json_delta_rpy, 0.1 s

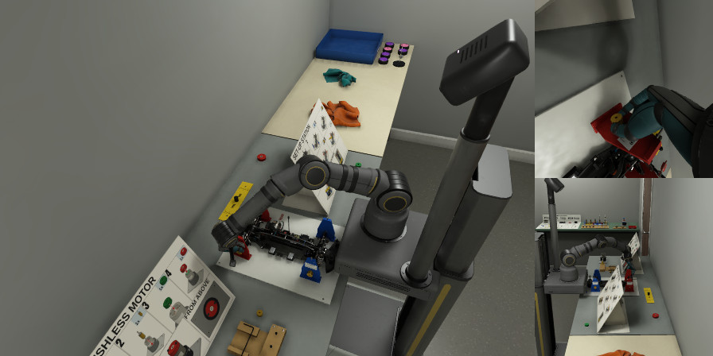R 506 219 48, -38 -48 -79, 90 0 -44, 6, tips 13 25 104, 14 51 106, 5 36 61. Base. Camera 74 822 1066, 32 -66 -68, -92 -39 -6

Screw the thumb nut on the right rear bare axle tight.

{"arm": {"position": {"x": -1.1, "y": 0.6, "z": 0.7}, "rotation": {"roll": -0.5, "pitch": -11.1, "yaw": 0.0}, "grip": 0.00, "middle": {"middle_x": 0.0, "middle_y": 0.1, "middle_z": -1.2}}}
